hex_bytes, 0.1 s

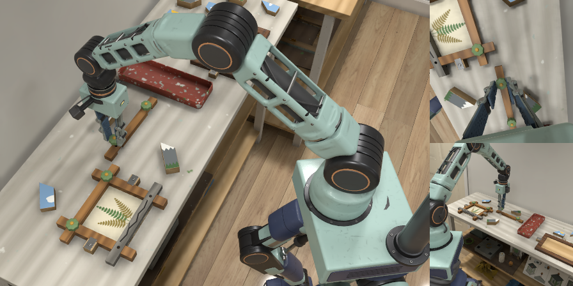R -232 1069 791, 1 100 -1, -90 1 43, 27. Base. Camera 1930, 2 81 58, 100 -2 0

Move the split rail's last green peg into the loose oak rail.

804800822800800800FFC800800800
